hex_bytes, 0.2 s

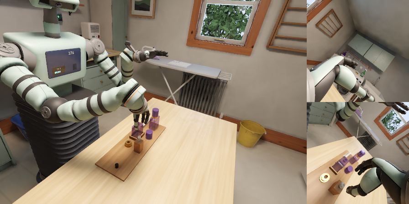R -16 373 509, 0 100 0, 44 0 90, 44, tips 13 11 105, 20 68 105, 5 67 105. L 32 143 756, 41 -7 -91, -89 19 -42, 81, tips 13 10 103, 18 -89 104, 3 -89 105. Camera 518, 4 46 89, 100 -10 0

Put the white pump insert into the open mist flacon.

7F97E68D17FF80C8008127FF8318008007D67FA8007D77FF800800800800800800000800800800800800800800800800
